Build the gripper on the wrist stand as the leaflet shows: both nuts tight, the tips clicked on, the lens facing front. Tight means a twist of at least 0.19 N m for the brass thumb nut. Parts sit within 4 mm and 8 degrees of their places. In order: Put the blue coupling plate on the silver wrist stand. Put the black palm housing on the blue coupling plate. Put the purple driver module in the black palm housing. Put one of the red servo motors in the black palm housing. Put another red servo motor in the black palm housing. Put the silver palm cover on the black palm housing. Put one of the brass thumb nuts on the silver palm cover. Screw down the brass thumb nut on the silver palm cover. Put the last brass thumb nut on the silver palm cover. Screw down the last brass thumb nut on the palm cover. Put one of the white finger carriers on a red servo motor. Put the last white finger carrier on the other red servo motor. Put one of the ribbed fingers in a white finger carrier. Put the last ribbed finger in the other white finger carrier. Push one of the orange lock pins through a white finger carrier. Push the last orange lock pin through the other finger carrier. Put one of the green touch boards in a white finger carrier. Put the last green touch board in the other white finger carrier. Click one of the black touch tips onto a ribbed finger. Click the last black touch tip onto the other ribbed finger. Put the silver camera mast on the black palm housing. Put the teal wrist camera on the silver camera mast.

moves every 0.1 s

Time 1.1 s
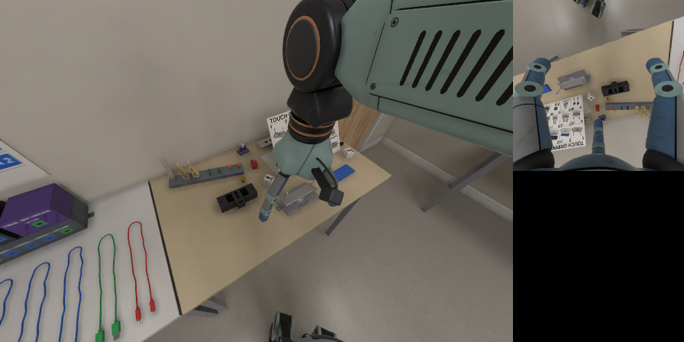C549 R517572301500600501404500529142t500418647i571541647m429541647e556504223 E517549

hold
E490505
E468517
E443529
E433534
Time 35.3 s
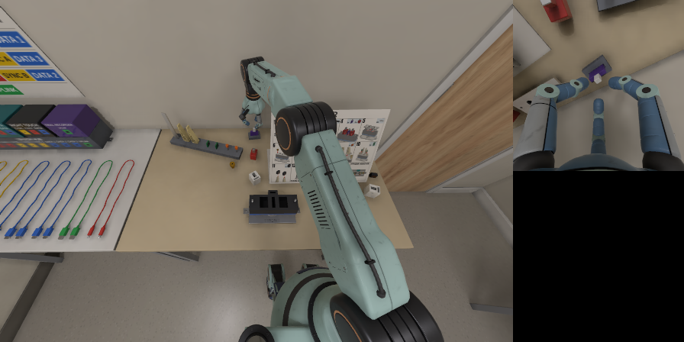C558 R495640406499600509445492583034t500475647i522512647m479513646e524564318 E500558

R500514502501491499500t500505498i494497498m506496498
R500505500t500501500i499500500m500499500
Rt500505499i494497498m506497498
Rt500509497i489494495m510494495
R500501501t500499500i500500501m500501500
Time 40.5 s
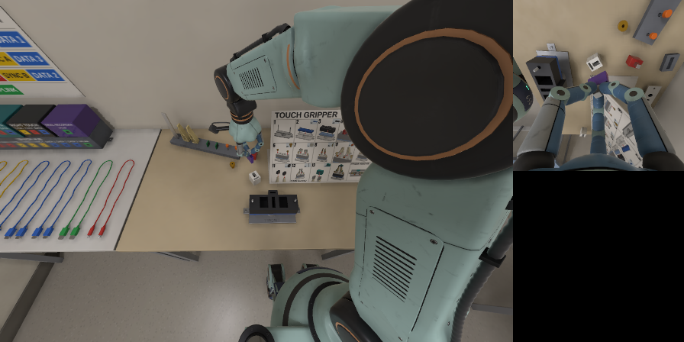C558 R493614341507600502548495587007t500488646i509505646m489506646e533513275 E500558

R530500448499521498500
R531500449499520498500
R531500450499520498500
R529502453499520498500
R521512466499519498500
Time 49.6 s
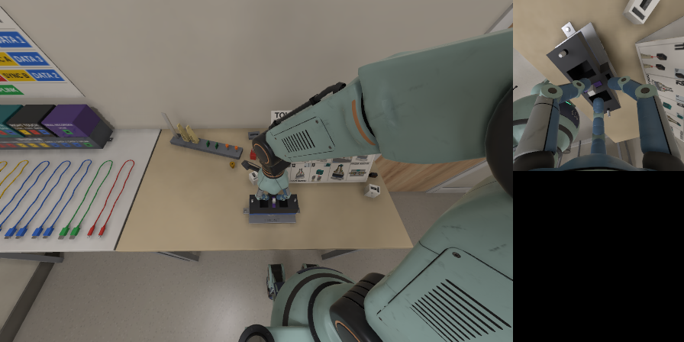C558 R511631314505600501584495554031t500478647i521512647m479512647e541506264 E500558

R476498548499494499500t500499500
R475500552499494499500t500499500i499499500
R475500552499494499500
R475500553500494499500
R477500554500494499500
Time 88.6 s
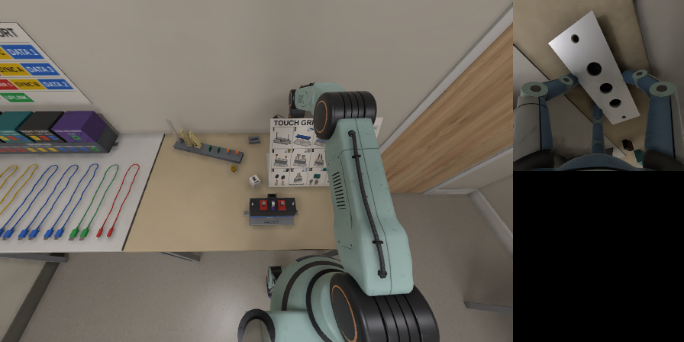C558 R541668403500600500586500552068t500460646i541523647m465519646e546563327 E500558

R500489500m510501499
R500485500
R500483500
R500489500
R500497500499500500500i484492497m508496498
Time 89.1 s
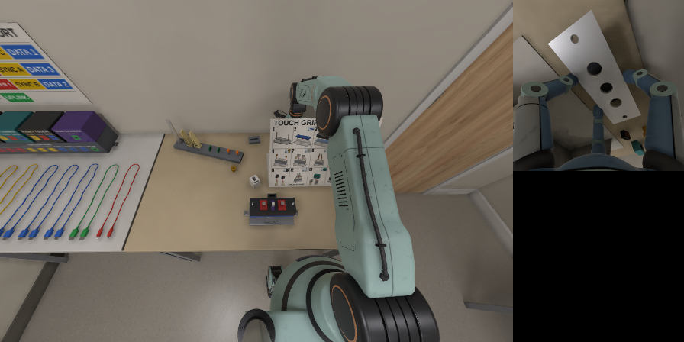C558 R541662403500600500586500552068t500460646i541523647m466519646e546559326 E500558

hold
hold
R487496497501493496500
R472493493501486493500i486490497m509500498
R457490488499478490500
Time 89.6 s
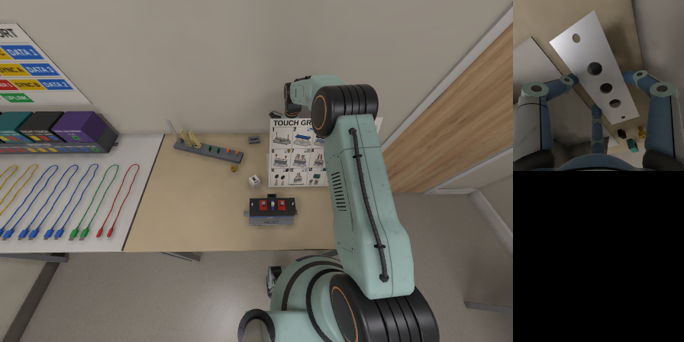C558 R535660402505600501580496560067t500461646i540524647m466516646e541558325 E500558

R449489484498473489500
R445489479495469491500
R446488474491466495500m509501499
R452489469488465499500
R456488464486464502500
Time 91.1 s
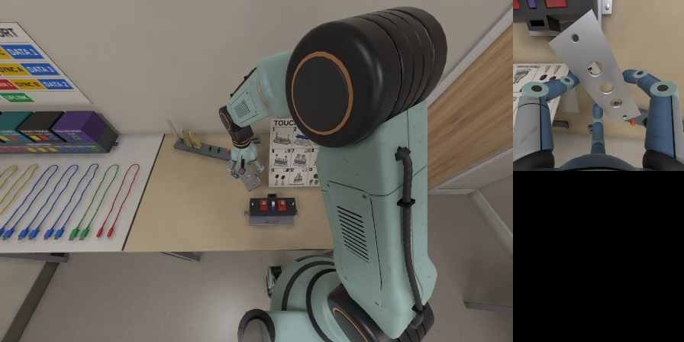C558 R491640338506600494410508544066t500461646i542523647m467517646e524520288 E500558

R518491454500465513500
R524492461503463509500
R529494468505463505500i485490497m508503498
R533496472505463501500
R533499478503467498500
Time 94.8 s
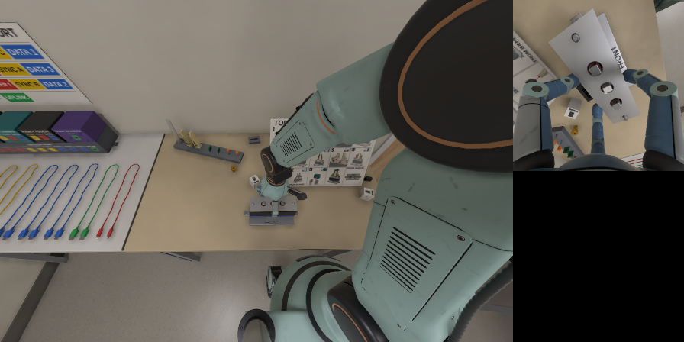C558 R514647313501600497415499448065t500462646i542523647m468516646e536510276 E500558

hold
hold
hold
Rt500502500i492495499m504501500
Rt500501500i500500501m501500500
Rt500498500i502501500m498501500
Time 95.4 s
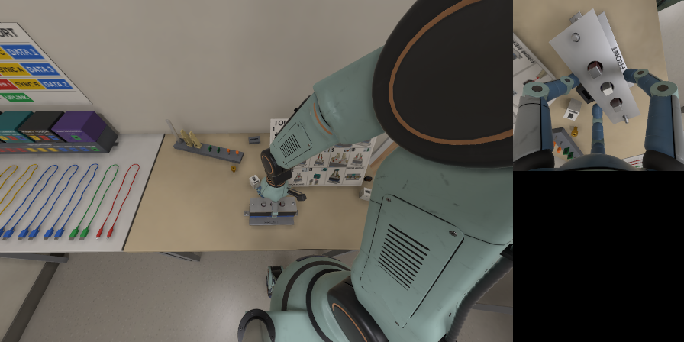C558 R513648313500600497415499448067t500462646i544524647m468516646e535510277 E500558

R500501500t500496500i503502500m496502500
Rt500487500i508505499m487508500
R500500500t500480500i511507499m484511501
Rt500486501i506505500m488509501
Rt500494500i499501499
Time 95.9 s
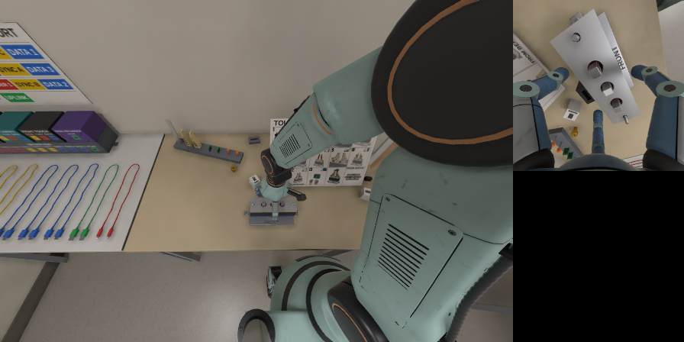C558 R513648313500600497415499448099t500443647i553530647m452527647e535510277 E500558

Ri496498500
Rt500501500i496498500
hold
hold
R500488500
R499475501t500503500i497498500m503499500
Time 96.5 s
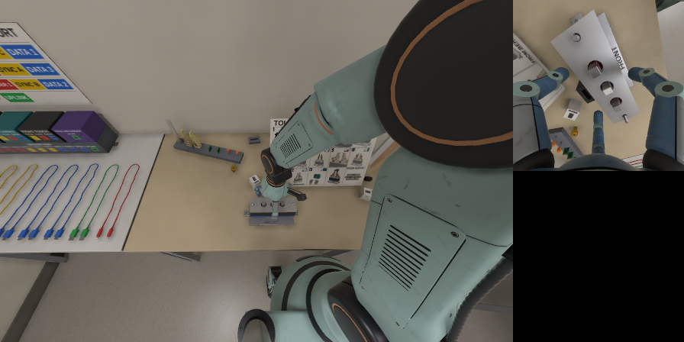C558 R514646313500600497415499448096t500444647i549528647m452528647e536509275 E500558

R495469505501498500500i495497500m505498500
R489470512500496500500t500503500i496498500m504498500
R478481526500496500500t500503500i496498500m504498500
R467493538500496500500t500503500i496498500m504497500
R462501543500496500500t500504500i496498500m504497500
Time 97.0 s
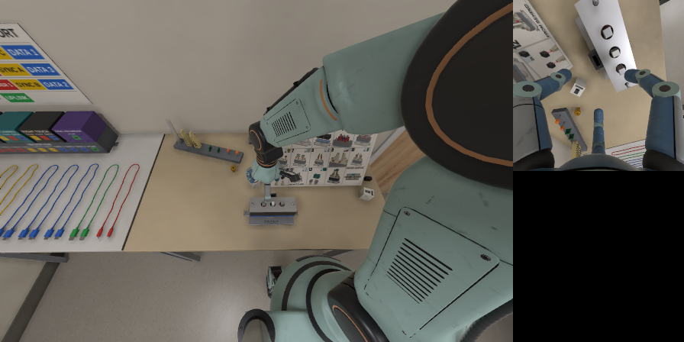C558 R504634323501600498418499443085t500448647i543525647m457525647e535509273 E500558

R462501544501496501500t500510500i496497500m504497500
R463500543501495501500t500505500i496497500m504498500
R463501542501495501500t500509500i496497500m504498500
R463504542501496501500t500505500i496498500m505498500
R463509541501495501500t500510500i491495500m509495500
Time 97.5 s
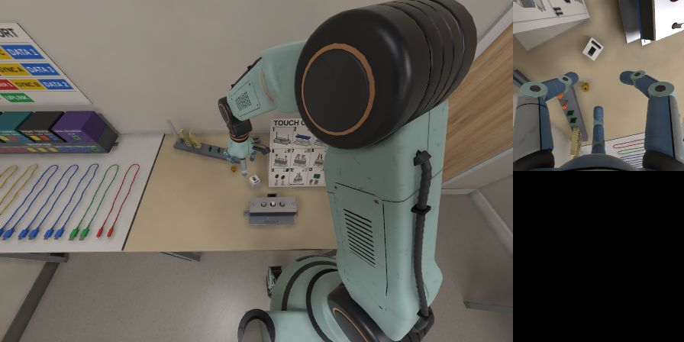C558 R483635346500600498423499436069t500459647i538521647m463521647e523521289 E500558

R468520536501494500500t500502499i496498499m504498499
R474532530501495500500t500506499i491495498m508495498
R483540521502495501500t500505500i496498500m504497500
R491541511502496501500t500509501i492496501m503498501
R497534503501497501500t500504501i497499501m502499501
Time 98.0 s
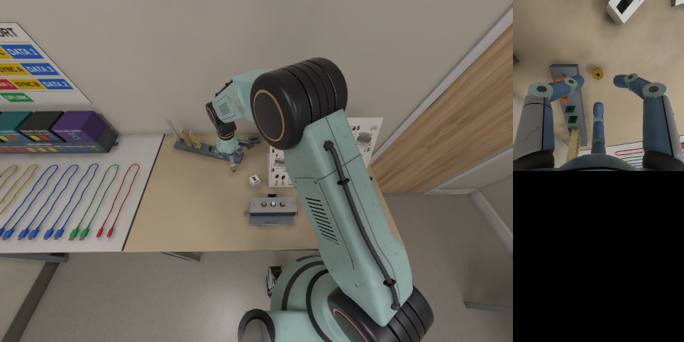C558 R471651360501600499430500429049t500468646i529516646m471516646e512538302 E500558

R500526500501498501500t500504500i496498500m504498500
R501514500t500501500i499499500m501500500
Rt500505498i495497498m505497498
Rt500501500i499499500m502499500
Rt500503499i497498499m504498499
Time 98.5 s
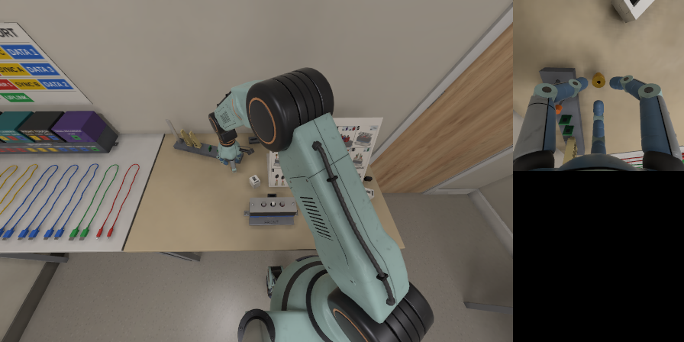C558 R471658360500600500431500428039t500474646i523514646m475514646e511542305 E500558

R500501500t500505499i493496498m507496498
R500508500t500498501i501500501m500500501
R500515500t500497501
R500517500
R500515500
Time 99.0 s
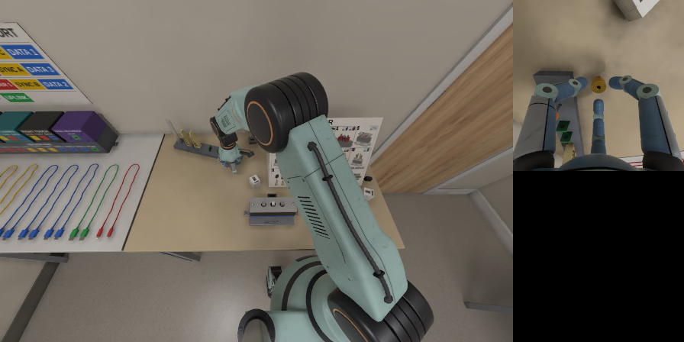C558 R471664360500600500431500428039t500473647i524513647m477514647e510544306 E500558

R500509500
hold
hold
Rt500505500i495498500m505497500
hold
Rt500505500i495497500m505497500
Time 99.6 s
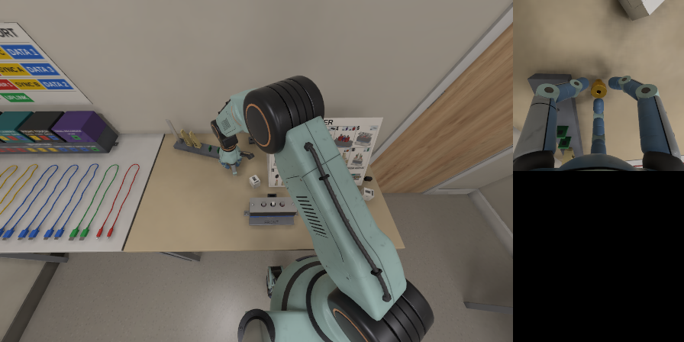C558 R471666360500600500431500428033t500476647i521512647m479512647e509546307 E500558

Rt500505500i495497500m505497500
Rt500505500i495497500m505497500
Rt500505500i495497500m505497500
Rt500505500i495497500m505497500
Rt500502499i497498499m502499499
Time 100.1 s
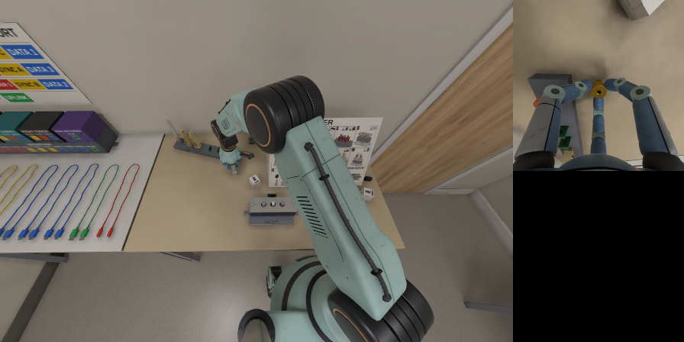C558 R471666360500600500431500428021t500481647i517510648m485509648e509546307 E500558

Rt500505497i492495496m507496496
Rt500509495i487492492m512493493
Rt500512494i485491491m515492491
Rt500511495m514492492
Ri486493492
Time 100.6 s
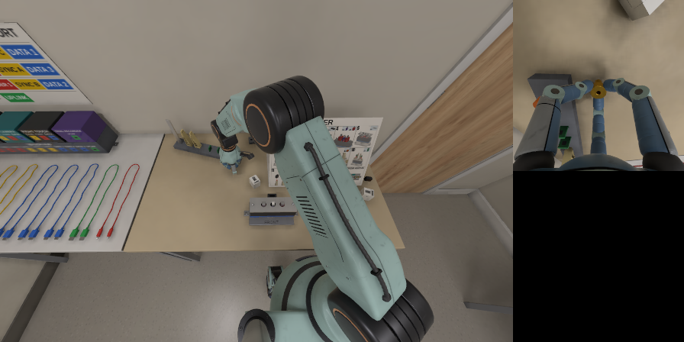C558 R471666360500600500431500428019t500482646i515508647m485508646e509546307 E500558

hold
hold
R500498500t500509496i488494494m512493494
R500495500t500507497i490496495m510494495
R501492500
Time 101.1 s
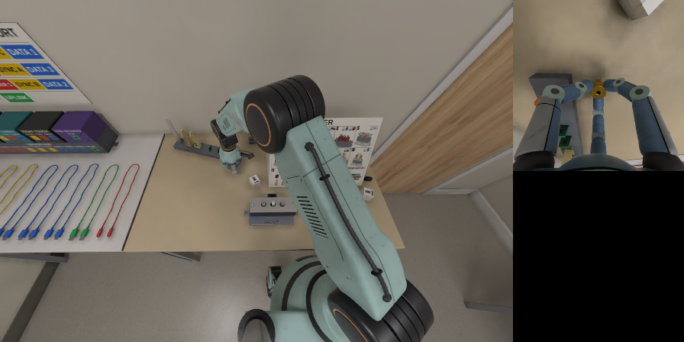C558 R471665360500600500431500428019t500482646i515508646m485508647e509545307 E500558

R501489500
R500485500
R499484500
R500490500
hold
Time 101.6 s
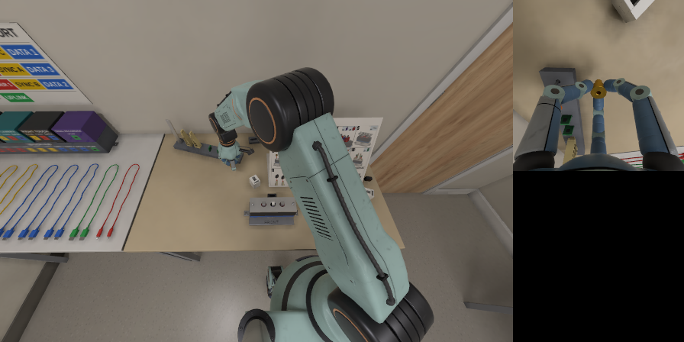C558 R471658360500600500431500428019t500482646i515509646m485508647e511541305 E500558

R500500500t500509496i488494494m512493493
Rt500510495i487493493m514492492
R500498500500499500500i486493493
R500486500500497500500
R500472500500495500500t500510496
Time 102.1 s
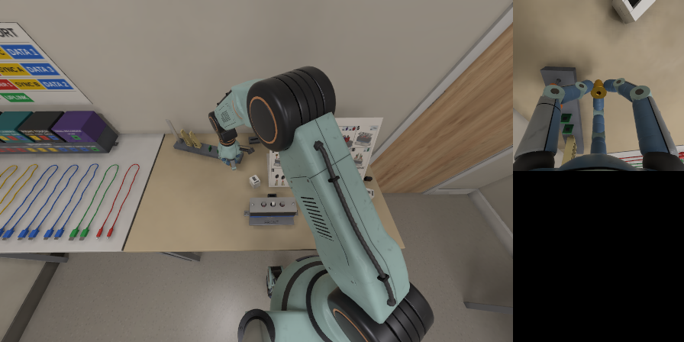C558 R471656360500600500432500426019t500483646i515509646m485509646e511540304 E500558

R501457499500492500500
R503449497500490500500
R510446491500487500500
R521449483499485500500
R533463473499485500500
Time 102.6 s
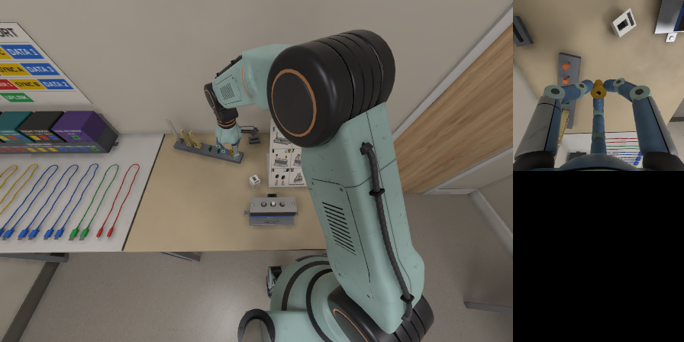C558 R476630356499600500449500414019t500483646i515509646m485509646e520525293 E500558

R542478464500486500500
R546491460500487499500
R548498460499488499500
R549500459499488499500
R549500459499488500500
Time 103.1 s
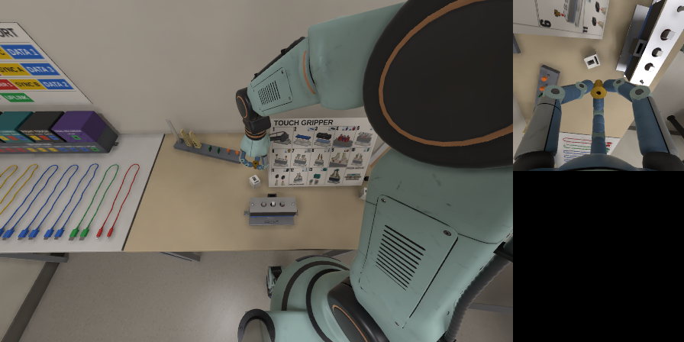C558 R500624336499600501471501404019t500483646i515509646m485509646e536509275 E500558

R548500459499488500500
R547501460499489499500
R547501460499489499500
R546502461500488499500
R535512470500489499500
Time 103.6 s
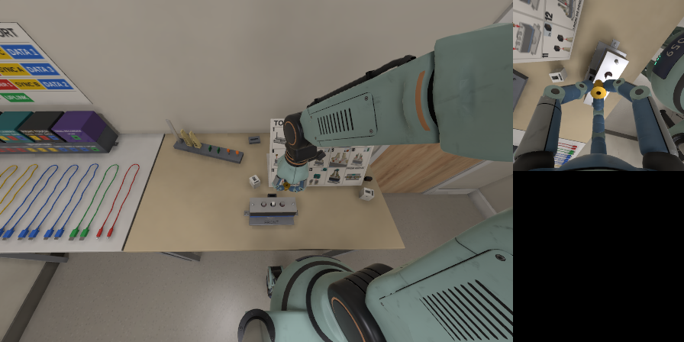C558 R526625314499600501493501400019t500483646i515508646m485509646e549502255 E500558

R521523481499491499500
R510527492499494499500
R503523499
R500513500
R500504499500500500500
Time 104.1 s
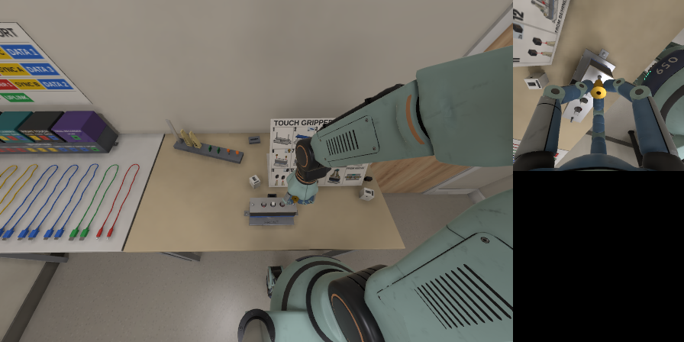C558 R532636309500600500502500400019t500483646i515508646m485509646e548503260 E500558

Rt500509496i488495494m512492493
Rt500507497i490496496m510493495
hold
R500502500
R501504499501500500500
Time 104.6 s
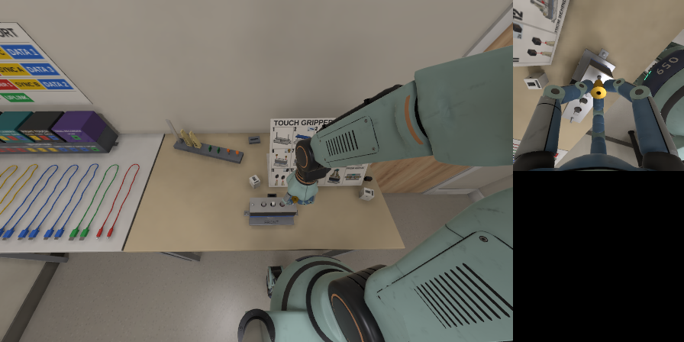C558 R532636309500600500503500400019t500482646i515509647m485508647e548503260 E500558

R501504499
R500503500
R500503501
R500503500
R500504500
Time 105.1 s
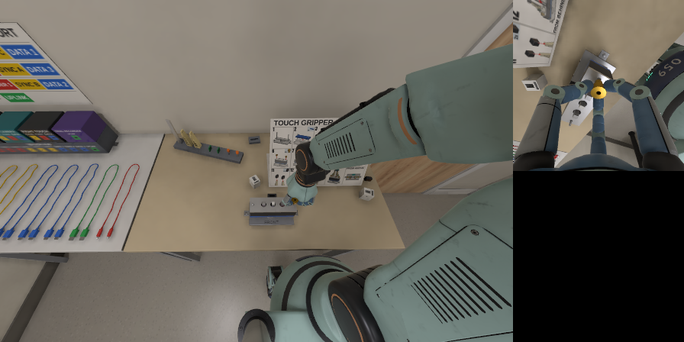C558 R532638309500600501503501400019t500482646i515509647m485508647e547504262 E500558

R500504500
R500503500
hold
hold
hold
R500502500
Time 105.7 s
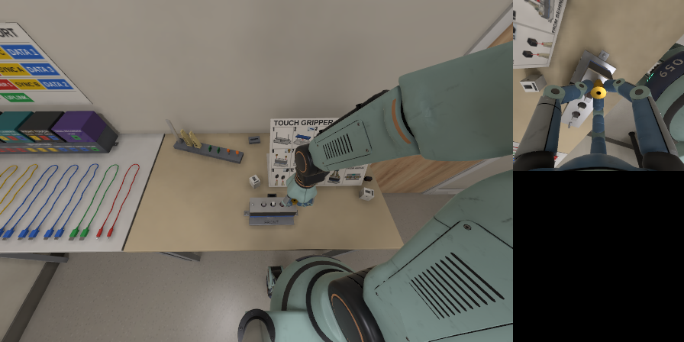C558 R532639309500600501503501400019t500482646i515509647m485508647e547504263 E500558

R500504500
R500504500
Ri490495495m512493494
Rt500509496i488494494m513493493
Rt500510496i487494494m514492492
R500502500500504500500t500513494i483491491m519489489
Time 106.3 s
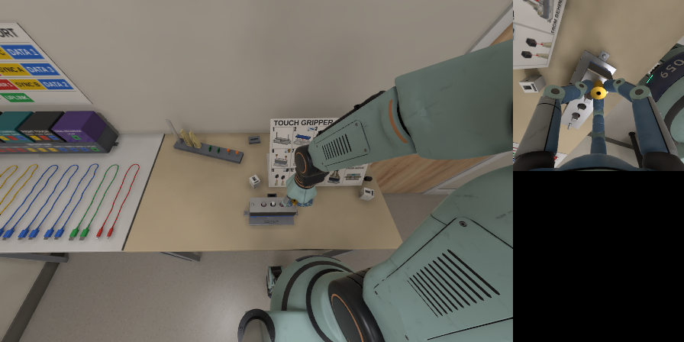C558 R532640309500600501502501400019t500483646i515509646m485508646e546504264 E500558

R500502500500525500500t500523488i472485481m529483479
R500502500500547500500t500529481i465481471m536479469
R500502500500557500500i464482471
R500501500500559500500m535478468
R499501500499560500500
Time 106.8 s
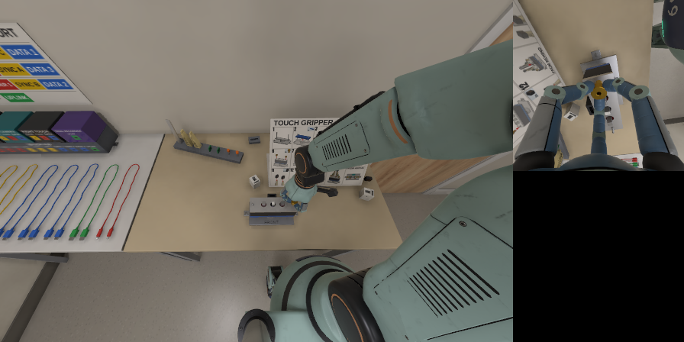C558 R532640309500600501423500437017t500484645i515507646m486509646e546504264 E500558

R499501500500560500500
R500501500500559500500
R499501500500560500500i463484471m534477469
R499501500500559500500
R499501501500559500500
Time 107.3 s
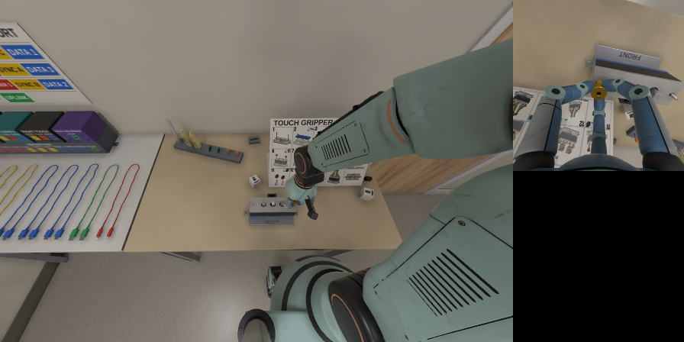C558 R532641309500600501409500541017t500484645i515507646m486509646e546504264 E500558

R499501501500559501500
R500501501500559501500
R500501501500559500500
R500501501500559500500i463485471m534477469
R500501501500560500500
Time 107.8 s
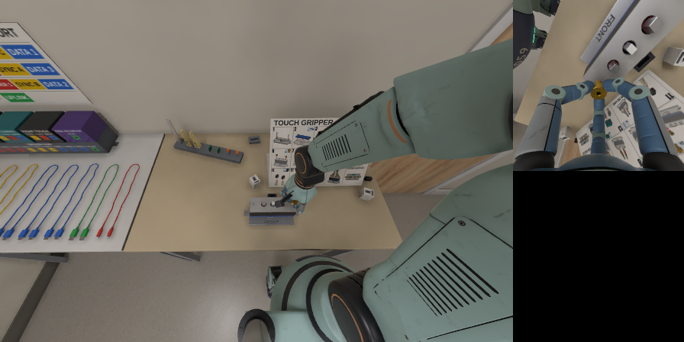C558 R532641309500600501496499600017t500484645i515507646m486509646e546504264 E500558

R500501501500559500500
R500501501500559500500
R500501501500559500500
R500501501500559500500
R501501500500559501500i463486471m534477469
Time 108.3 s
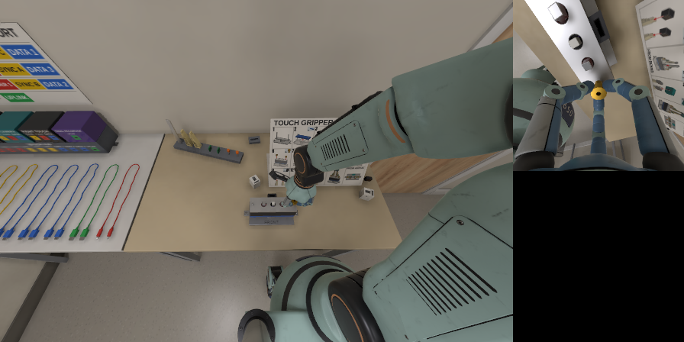C558 R532641309500600501588500548016t500484645i514507646m486509646e546504265 E500558

R501501500500559501500
R501501500500559500500
R500501500500560500500
R500501500500559500500
R501501499500559500500
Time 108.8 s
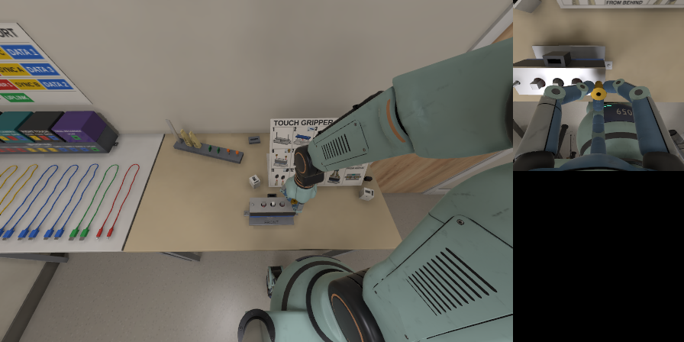C558 R532641309500600501582501442017t500485645i513509646m485508646e546504265 E500558

R500501499500555500500
R500501499500534500500
R500501499500512500500
hold
hold
R499501499500500500500t500514493i480492489m521487488
